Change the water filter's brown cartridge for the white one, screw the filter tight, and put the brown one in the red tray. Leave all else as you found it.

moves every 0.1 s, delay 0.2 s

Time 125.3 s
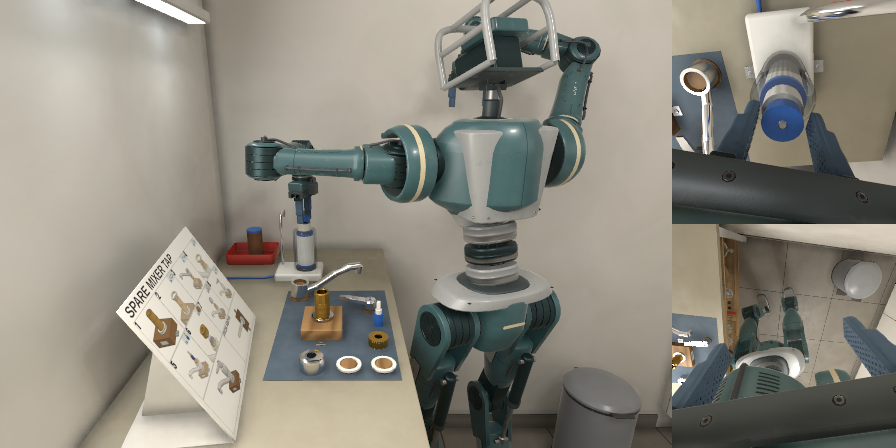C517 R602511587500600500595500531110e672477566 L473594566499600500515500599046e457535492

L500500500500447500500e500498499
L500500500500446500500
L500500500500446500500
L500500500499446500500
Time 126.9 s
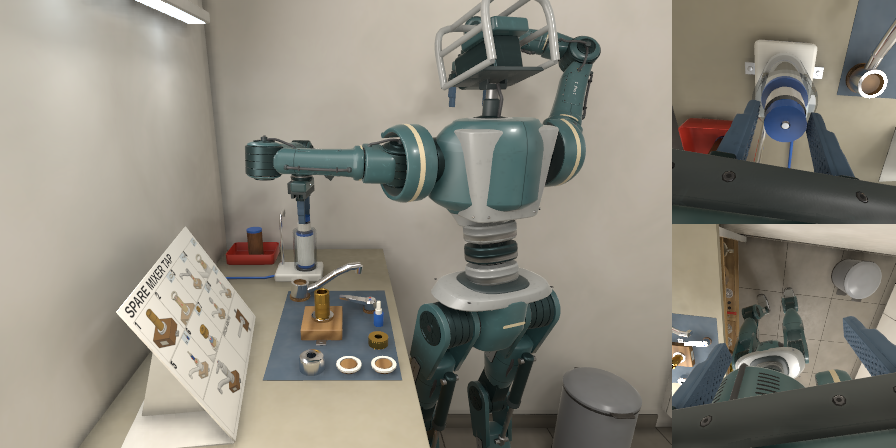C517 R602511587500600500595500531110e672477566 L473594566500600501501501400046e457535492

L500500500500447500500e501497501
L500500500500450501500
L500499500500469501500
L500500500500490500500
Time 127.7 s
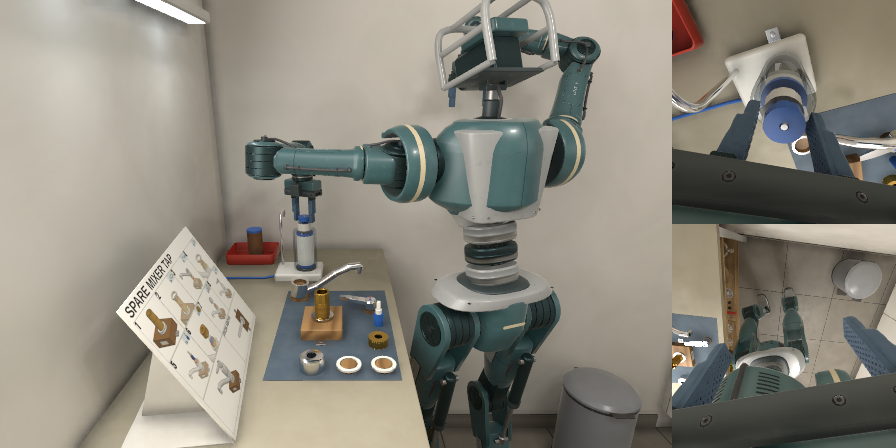C517 R602511587500600500595500531110e672478566 L473594566500600500585500447046e458535492

L500500500500500500462
L500500500500504500500
L500500500500523500500
L500500500500543500500
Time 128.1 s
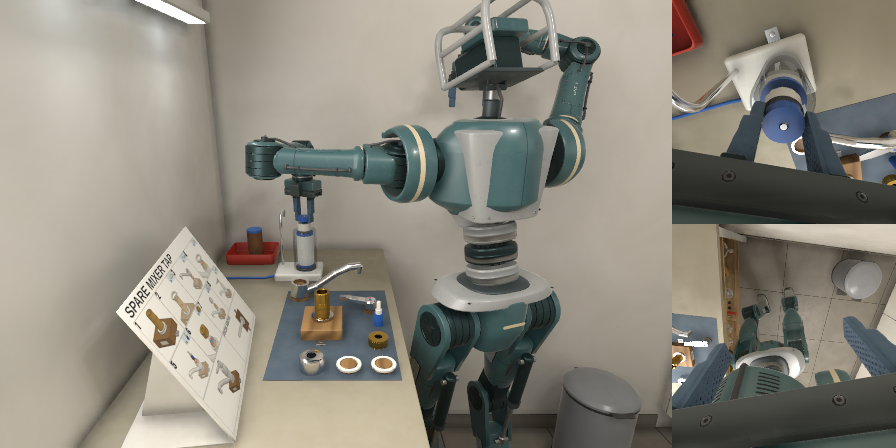C517 R602511587500600500595500531110e672478566 L473594566500600500585500447037e458535492

L500500500500552500500
L499500500500553499500
L499500501500554499500e500498499
L499500501500553500500
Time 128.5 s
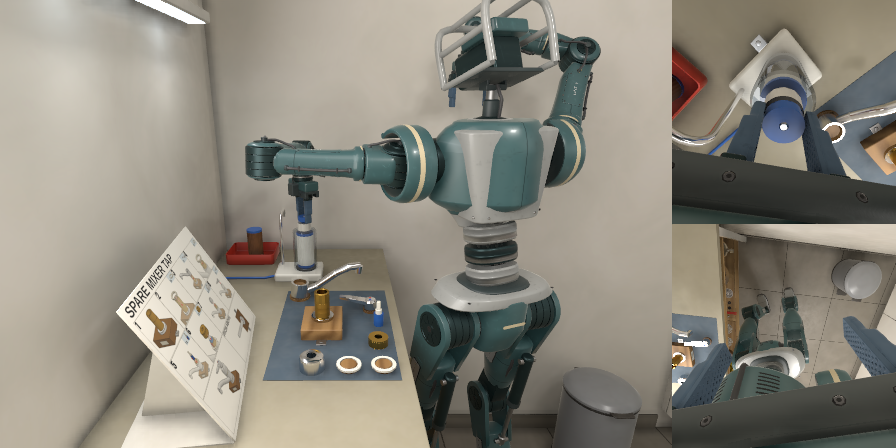C517 R602511587500600500595500531110e672478566 L473594565500600500535500406037e457536492

L499500501500554500500
L499500501500554499500
L499500501500553499500
L499500502501553500500e500498499
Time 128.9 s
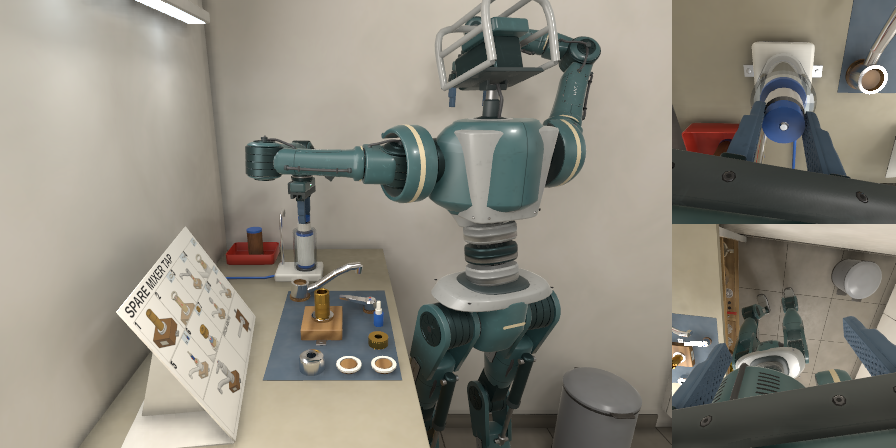C517 R602511587500600500595500531110e672478566 L473594565500600500455500410037e457535492

L499500502501554500500
L500500502501553499500
L500500502501554499500
L500500502501553499500
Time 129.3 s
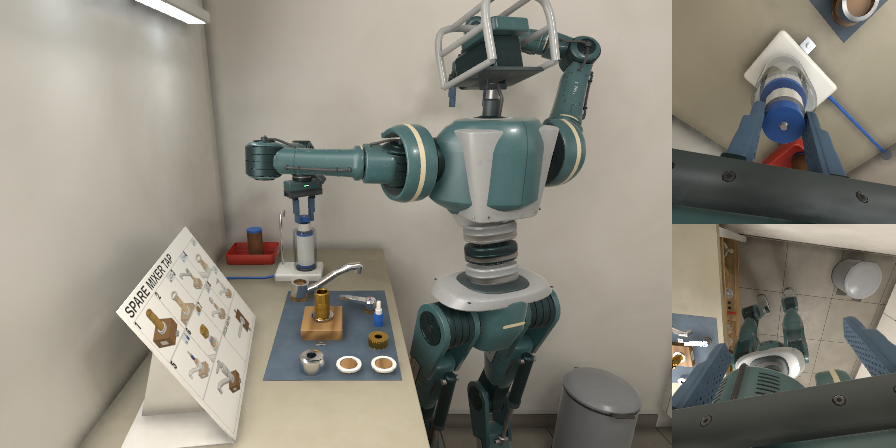C517 R602511587500600501595500531110e672477566 L473594565499600499404499471037e457535492

L500500502501553498500e501498501
L501500502500553498500
L501500502500553498500
L501500502500554498500
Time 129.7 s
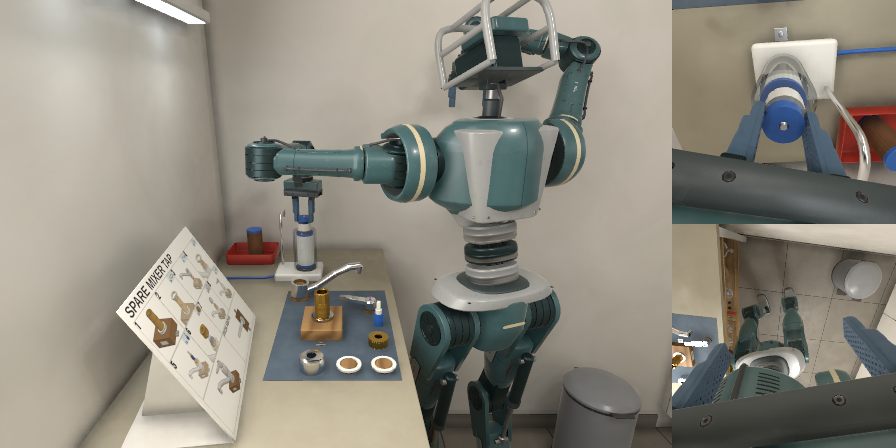C517 R602511587500600500595500531110e672478566 L473594565499600500413499550037e457535492

L501500502500554498500
L501500502500553499500
L502500501500553499500e501497503
L502500501500554499500
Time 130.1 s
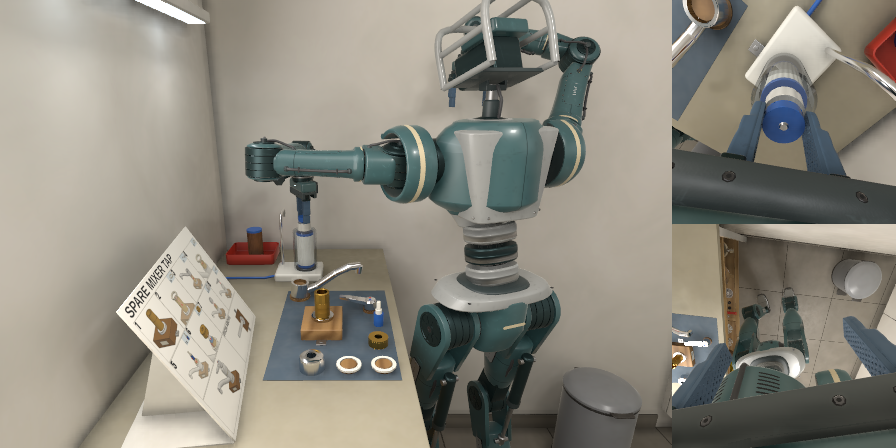C517 R602511587500600500595500531110e672478566 L473594565499600500478499598037e457536492

L502500501500555499500
L500500501500555500500
L499500502500554500500
L500500502500556500500
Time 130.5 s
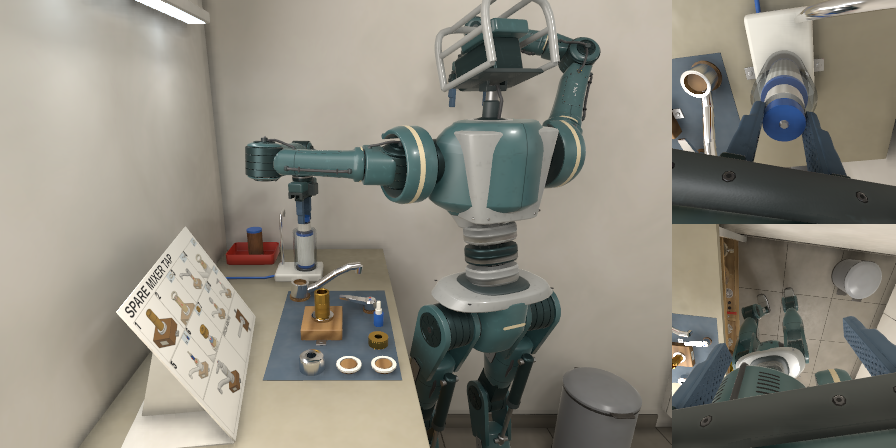C517 R602511587500600500595500531110e672478566 L473594565500600500555500584036e458536492

L501500500500557500500e500498500
L501500500500552499500
L501500500500533500500
hold
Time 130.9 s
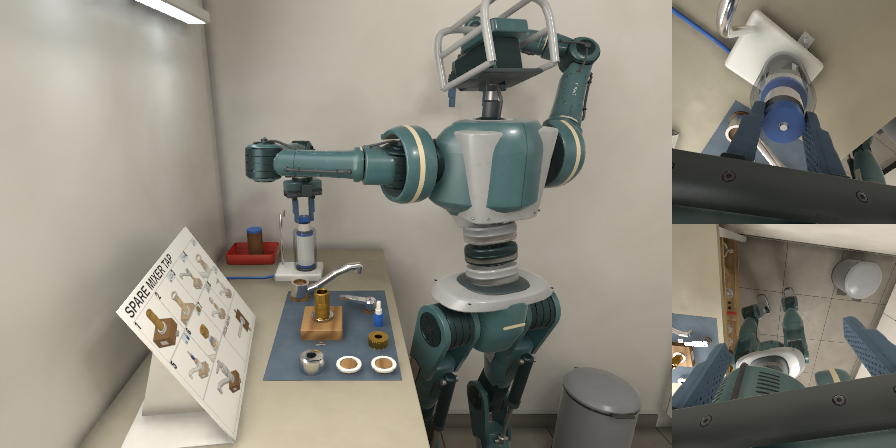C517 R602511587500600500595500531110e672477566 L473594565500600500598500518038e457535492

L500500500500503500500
hold
hold
L500500500500501499511
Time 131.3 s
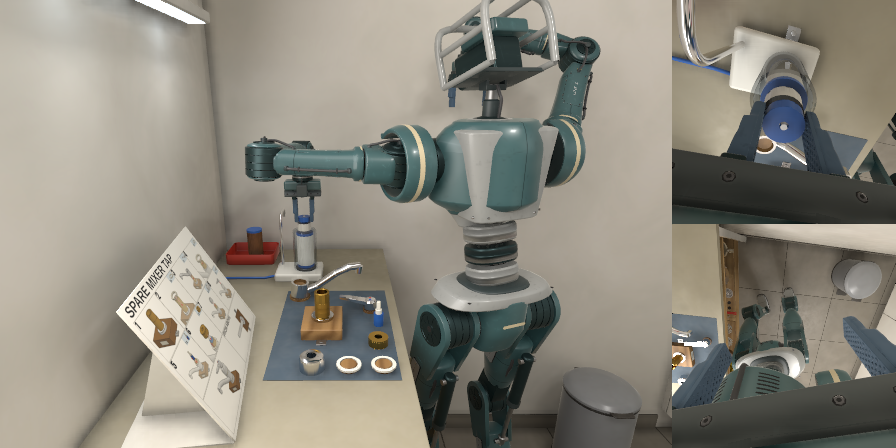C517 R602511587500600500595500531110e672478566 L473594565499600500600501499036e457536492

hold
L500500500500500500500
hold
L500500500500496500500
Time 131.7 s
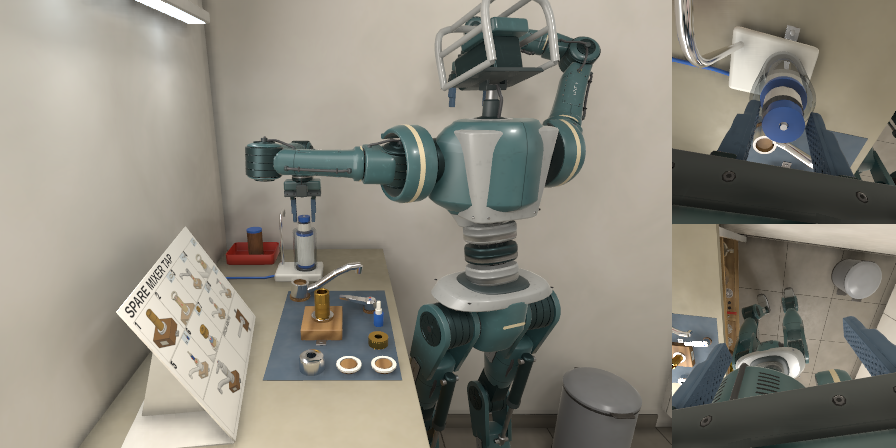C517 R602511587500600500595500531110e672478566 L473594565500600500600500498047e457536492

L500500500500477500500
L500500500500457500500
L500500500500448500500
L500500500500445500500e501497501
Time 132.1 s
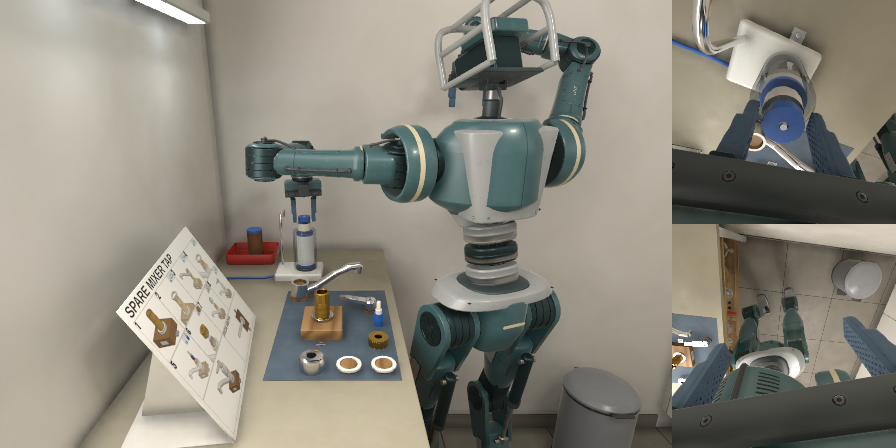C517 R602511587500600500595500531110e672478566 L473594565500600500595500532047e457536492

L500500500500446500500
L500499501500450501500
L500500500499468500500
hold
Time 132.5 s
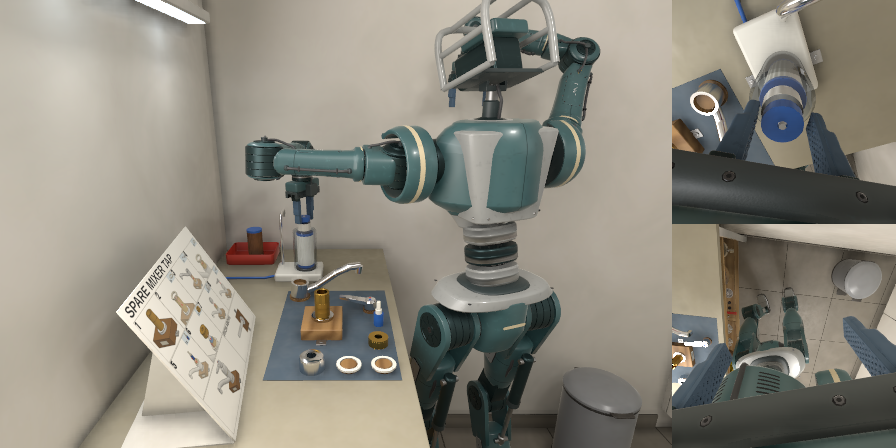C517 R602511587500600500595500531110e672478566 L473594566500600500542500591047e458535492

L500500500500499500500
L500500500500500500460
L500500500500500500460
L500500500500500500460
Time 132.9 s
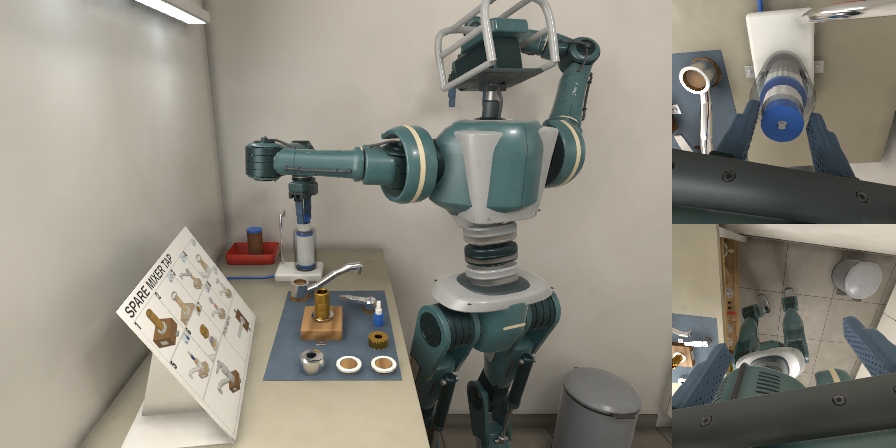C517 R602511587500600500595500531110e672478566 L473594566500600500533500594041e457535492

hold
L500500501501504500500
L500500501501524500500
L501500501501545500500
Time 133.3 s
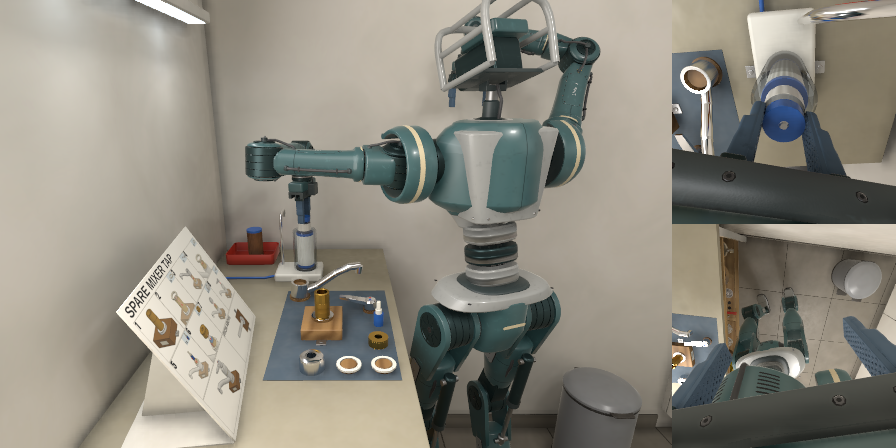C517 R602511587500600500595500531110e672478566 L473594565500600500534500594037e457535492

L501500501500554500500
L500500501500556500500e500497500
L500500501500557499500
L501500500500552500500
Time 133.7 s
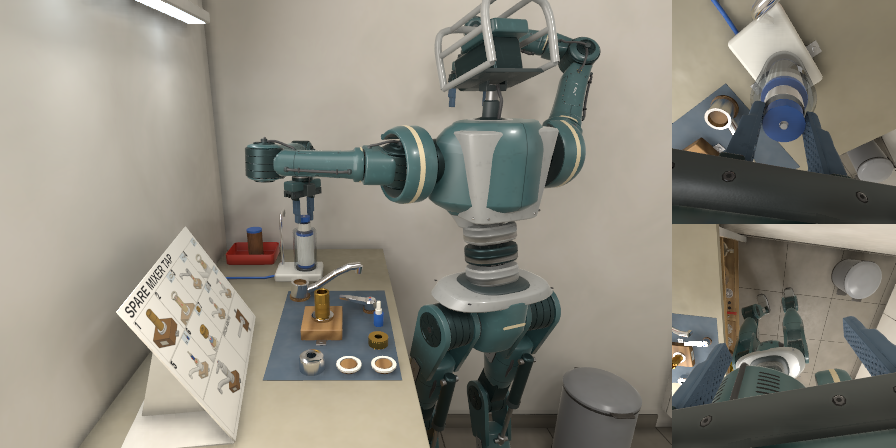C517 R602511587500600500595500531110e672478566 L473594565500600500588500547037e457535492

L501500500500533500500
L501500500500513500500
hold
hold
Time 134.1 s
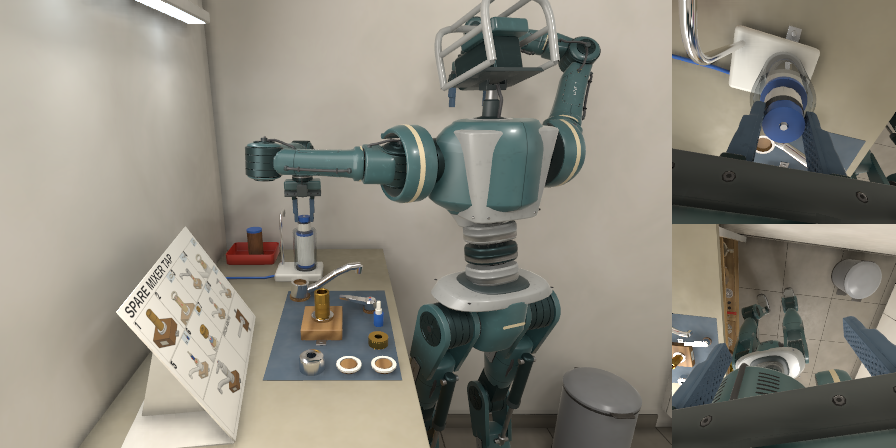C517 R602511587500600500595500531110e672478566 L473594566500600500600500499036e457535492

L500500500500500499524
hold
hold
hold
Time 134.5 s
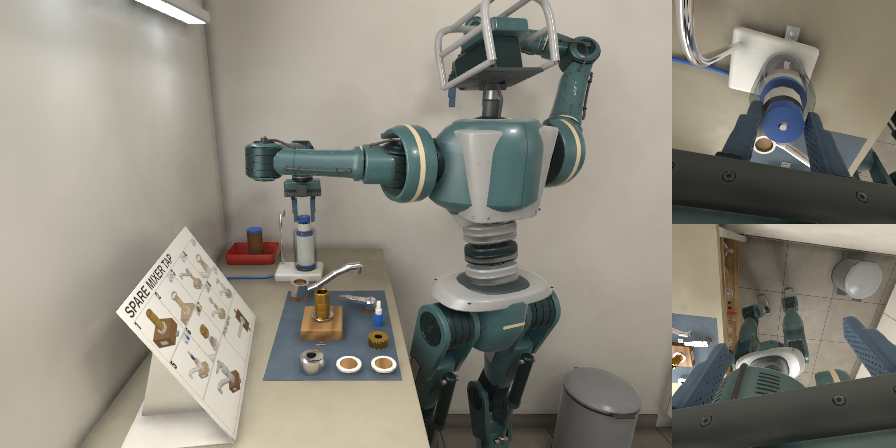C517 R602511587500600500595500531110e672478566 L473594566500600500600500499050e457536492

hold
hold
L500495500
L500486500
L500479500500500501504
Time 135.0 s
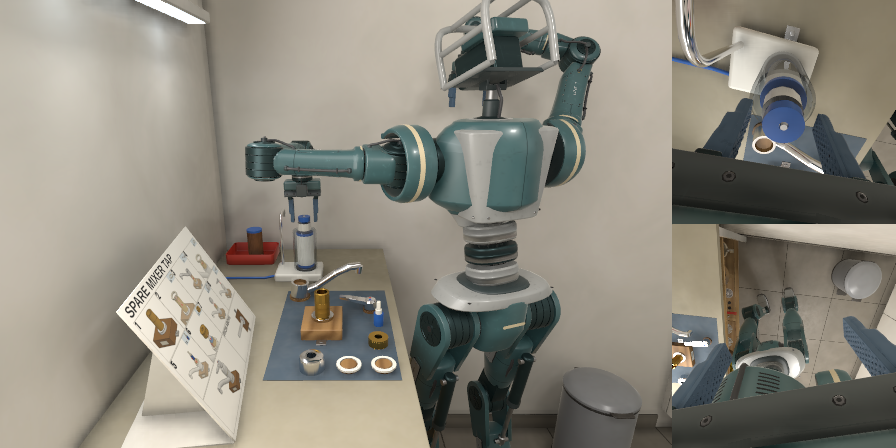C517 R602511587500600500595500531110e672478566 L473593566500600500600500499060e457535492

L500477500500498501500
L501475500500495500512
L500471500500492500500
L500468501500491500512
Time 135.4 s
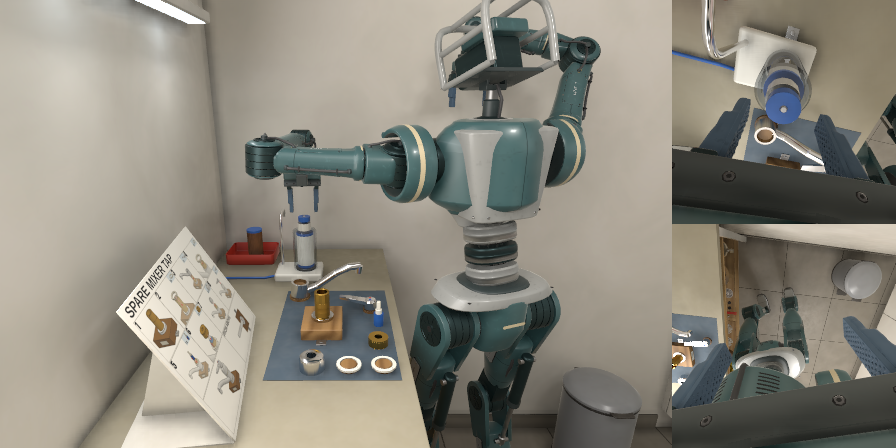C517 R602511587500600500595500531110e672478566 L473583565500600500600500502073e458534492

L500469501500491500500e501490504
L500473500500492500506e501490503
L500480499499494500500
L500489500499496500500
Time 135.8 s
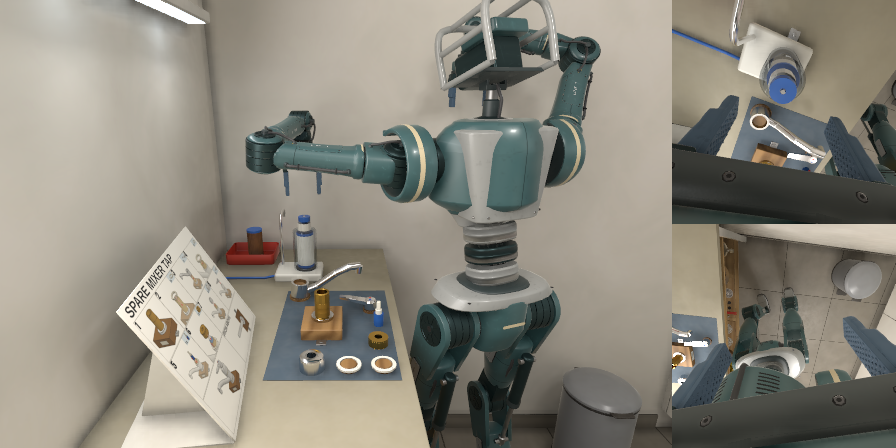C517 R602511587500600500595500531110e672477566 L473570566500600501599500516090e458530493

hold
L500499500
hold
hold
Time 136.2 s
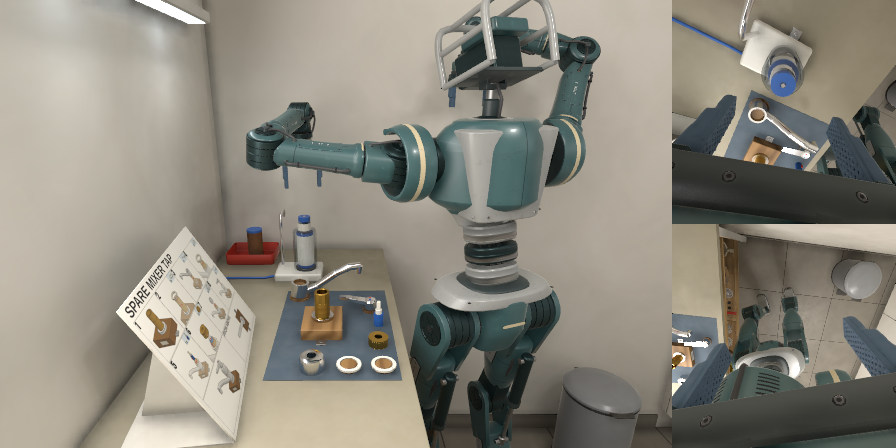C517 R602511587500600500595500531110e672477566 L473567566500600500598500519090e458529494

hold
hold
hold
hold
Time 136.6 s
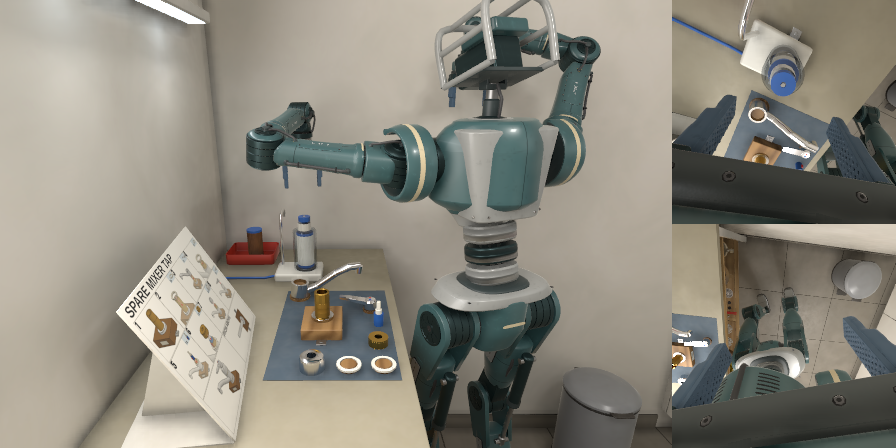C517 R602511587500600500595500531110e672477566 L473567565500600500598500519090e458529494

hold
hold
hold
hold
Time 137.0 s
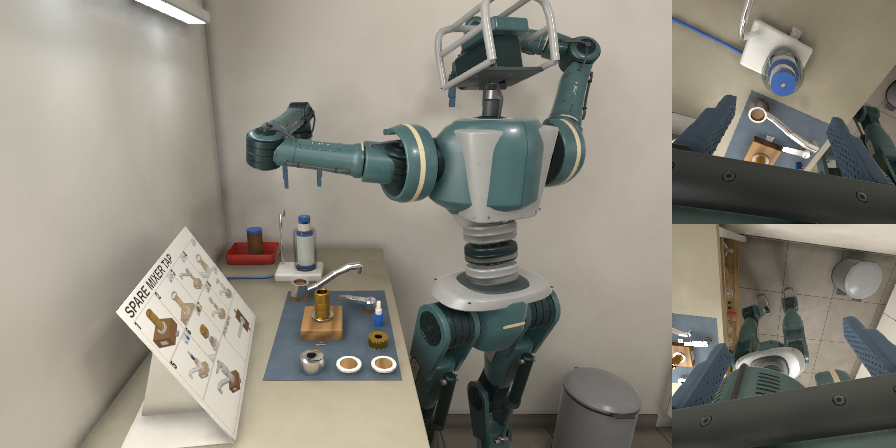C517 R602511587500600500595500531110e672477566 L473567565500600500598500519090e458529494

done
